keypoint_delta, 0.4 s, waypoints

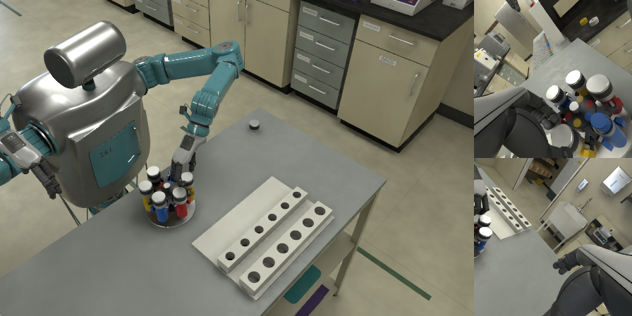R -463 694 626, 0 100 0, 82 0 -57, 96, tips 15 -12 123, 21 106 124, 4 106 125. L -149 865 807, 1 100 -1, 50 0 87, 40, tips 16 -19 124, 21 -75 126, 3 -75 125. Base. Camera 1016, 0 70 71, 100 -1 0

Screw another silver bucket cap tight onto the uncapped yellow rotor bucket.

R500500500t500500500i500500500 L500501500457500512542499489t499501500i500500500m501500500 B500500500
